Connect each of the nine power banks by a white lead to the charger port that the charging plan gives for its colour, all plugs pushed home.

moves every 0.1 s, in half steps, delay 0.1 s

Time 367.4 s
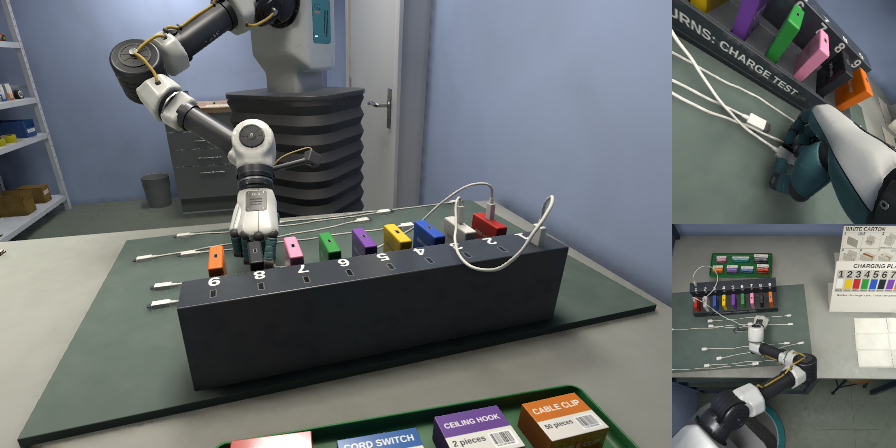C523 R467584402500600500511500401011t518528607i517566608m506544574r490540566l479539559e400505467

hold
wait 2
Rt500505499i501495500
hold
R502496500t500505500
Ri500495500
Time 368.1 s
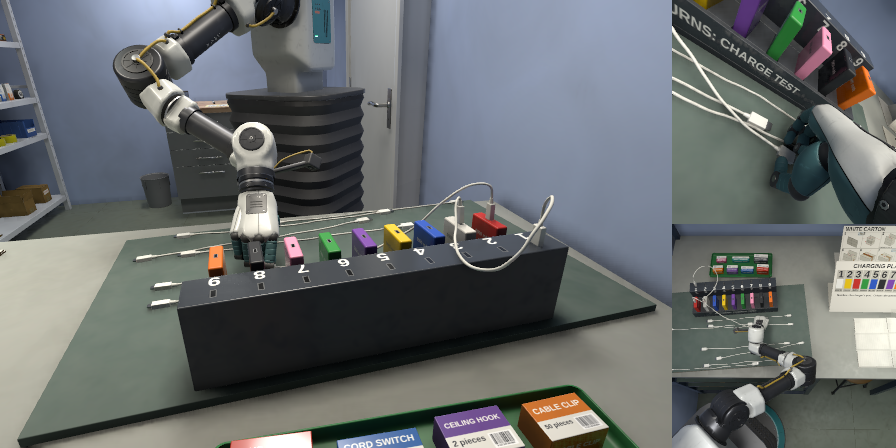C523 R467584402500600500511500401006t518532606i518563608m506544574r490540566l479539559e400506468

Ri500495500
R502498502t500498499i500499499
Rt501502498i501495498m500500499r500500499l500500499
Rm500500497r500500497l500500498
Rl501500497
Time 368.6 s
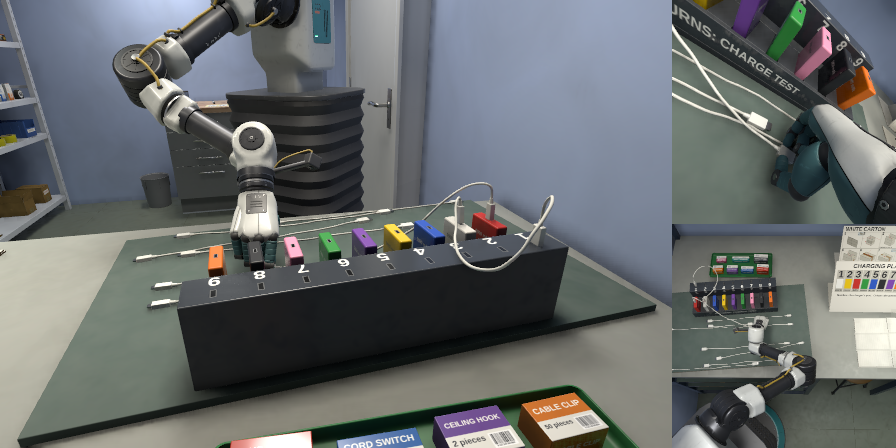C523 R467584402500600500511500401004t518532606i518560607m506543574r490540565l479539559e400506468

Rt500504498i501495498m500500497r500500497
Rt500505498i501494498m500500497r500500497l501501498
Ri501494497m500500497l500501498
Rt500506498i501493497m500500497r500500497l500500498
Rt500507497i501492496m500500497l500500498
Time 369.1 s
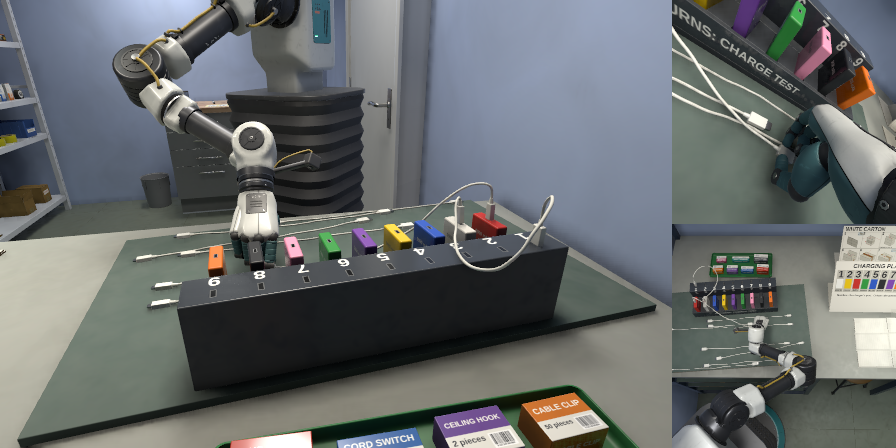C523 R467584402500600500511500401004t518533606i518559608m506544569r490540561l479540555e400506468

hold
Rt501508496i502491496m500500497r500501498l500501498
R502494500
R502490500
R502482500m500501498r499501498l500501499
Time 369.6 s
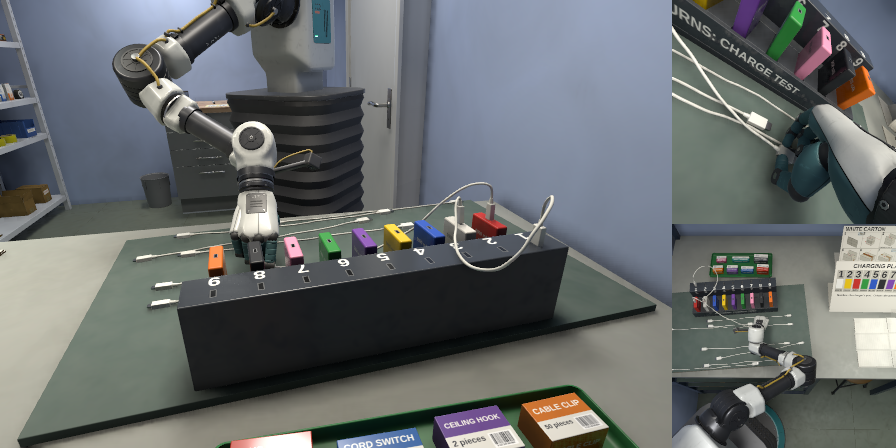C523 R466584402500600500511500401004t518533607i519559608m506544565r490541558l479540553e400504467

R502480500
R502486502
hold
Rr500502499l500501499
R502496500
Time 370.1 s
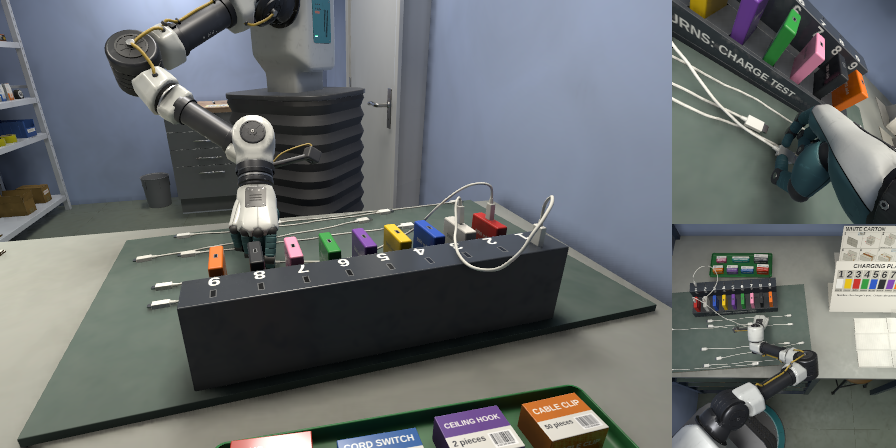C523 R467581402500600500511500401004t518533607i519559608m506545563r490543556l478542551e399499464

hold
R505496505
R511496516
R515498527
R520500532
R517506528
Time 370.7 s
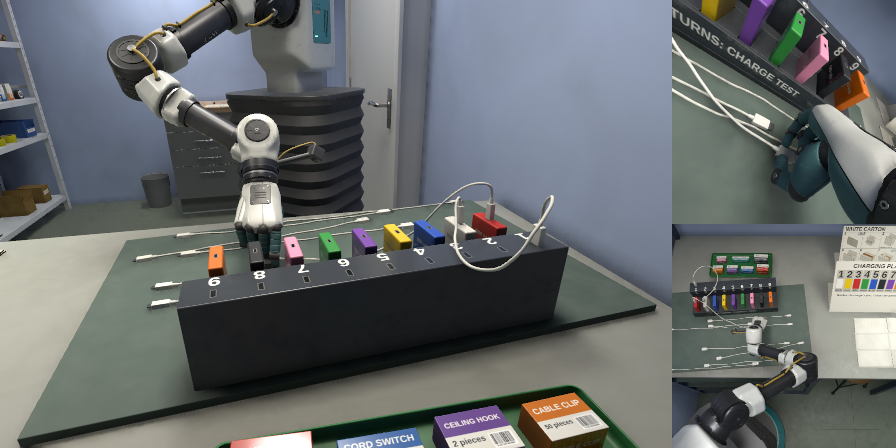C523 R469581407500600500511500401004t518533607i519559608m506545563r490543556l478542551e399504467

R511510516
R505512507
R502510500
Rt500504498i500495498
R502500500t499500500i500499500
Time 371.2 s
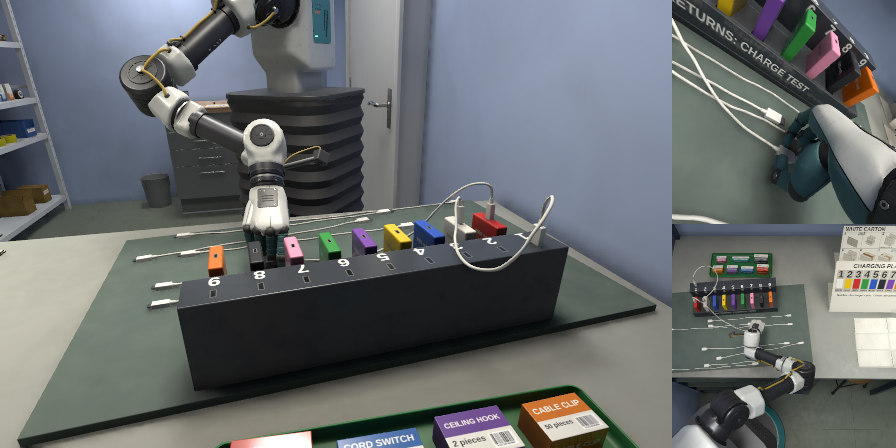C523 R470584408500600500511500401004t518533607i519559608m506545563r490543556l478542551e400511472

Rt500498500i500502500
Rt500495500i500505500
Rt500493501i499507499m500499503r500499502l500499501
Rt500495500m500500506r500496504l501498505
Rt500500499m500500506r500499505l500498503
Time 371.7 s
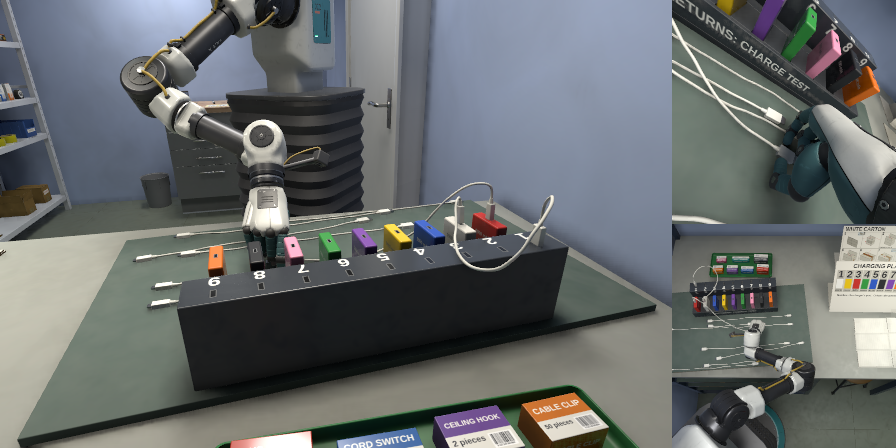C523 R470584408500600500511500401013t518526607i518565608m506544566r490542557l478541552e400511472

Rt500502499i499500500m500500506r500499503l501498505
Rm500500505r500501505l500500503
Rm500499504
Rm500500503l500500502
Rr500500502
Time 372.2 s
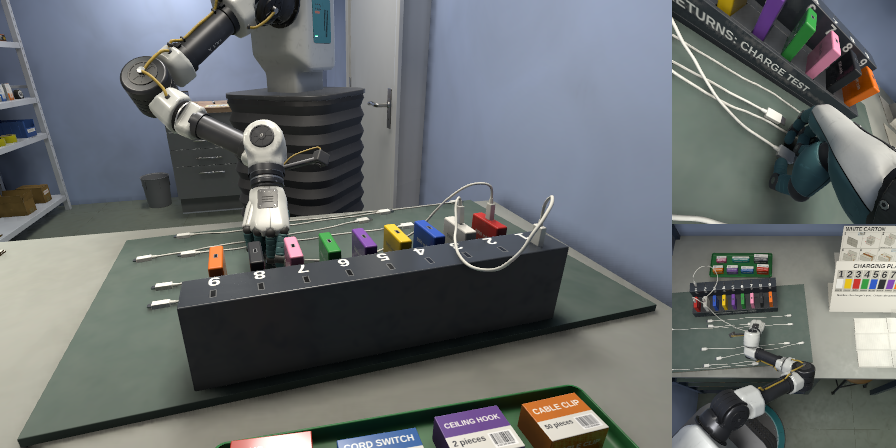C523 R470584408500600500511500401011t518528606i517566608m506544574r490541564l478540558e400511472

hold
R502496500r500499501l501500501
R502482500500500502500r500499501
R502468500499500506500l501500501
R504456499495500515500l500499501
R505454497494500523500
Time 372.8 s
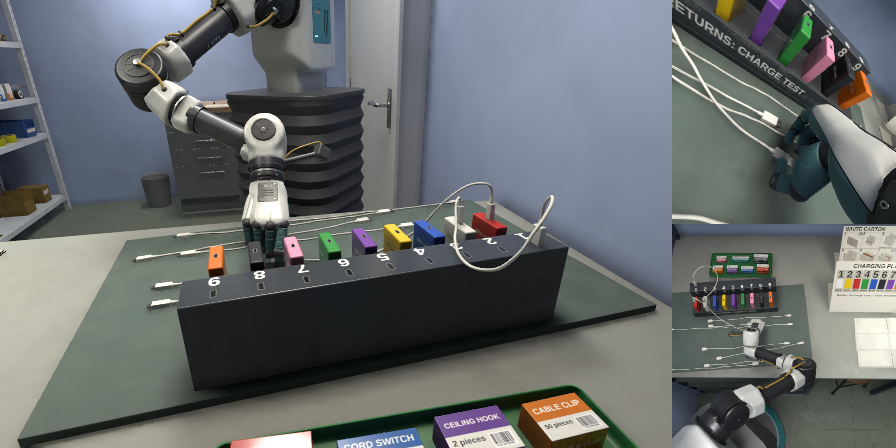C523 R470579408495600499511499401011t518528606i517566608m506544574r490540566l479539559e400507469

R504454499495500528500
R504458503499500526500
R503466507500500522500
R503474507501500516500
R501484504
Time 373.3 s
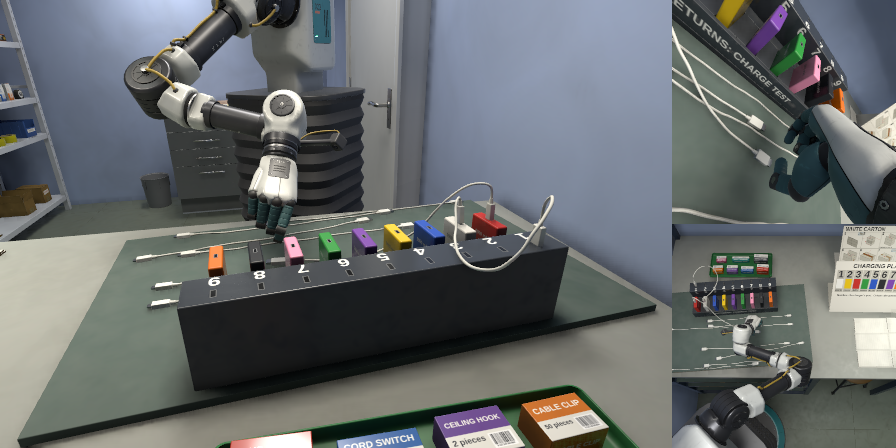C523 R470570408476597497511500401011t518528606i517566608m506544574r490540566l478539560e405512469

hold
R502498500500500502500
hold
hold
hold
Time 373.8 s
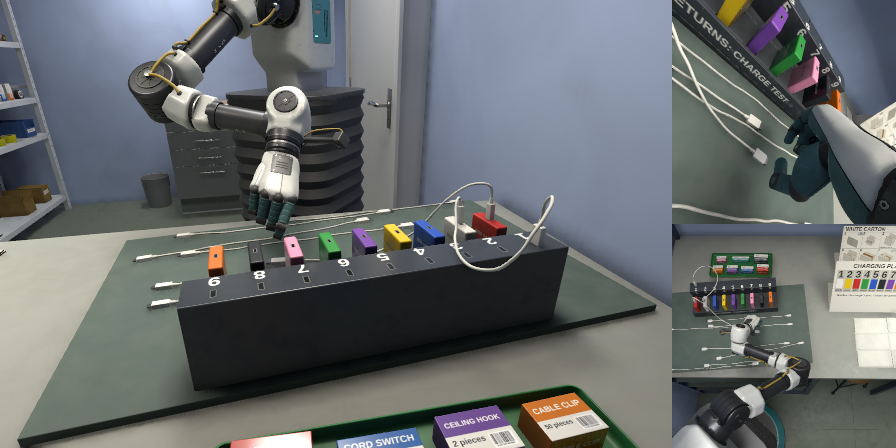C523 R469570408474597497511500401011t518528606i517566608m506544574r490540566l478539560e406514469

hold
hold
R502498500
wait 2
R504500501499500506500
R504506501498500512500
R504514501496500520500
R504518501495500526500
R506522501494500529500
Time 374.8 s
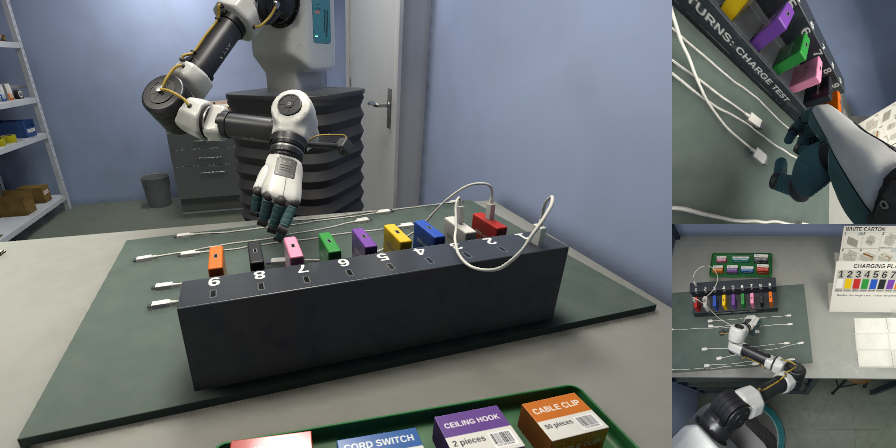C523 R469572408465594496511500401011t518528606i517566608m506544574r490540566l478539560e415527477

R506524501496500534500
R506526503495498536500
R506528503495498536500
R504528503494500529500
R504528503496500520500
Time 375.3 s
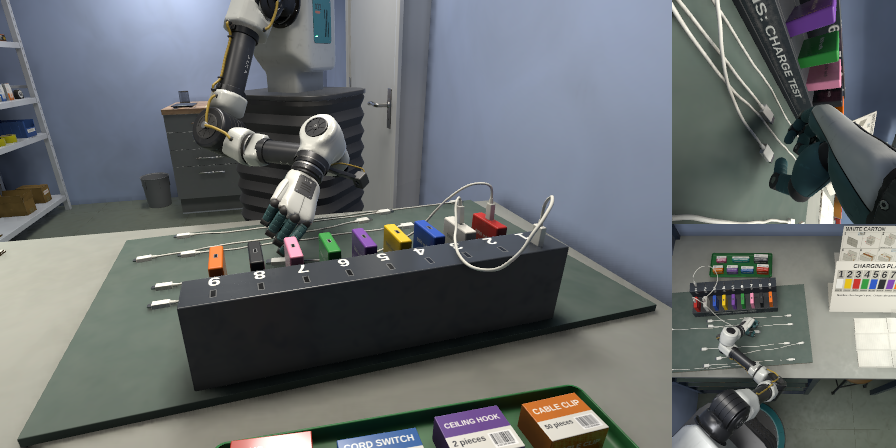C523 R469578408440580493512500401011t518528606i517566608m506544574r490540566l478539560e434540487

R502522502498498510500
R502516502
R500510502
R502506500
R502502500
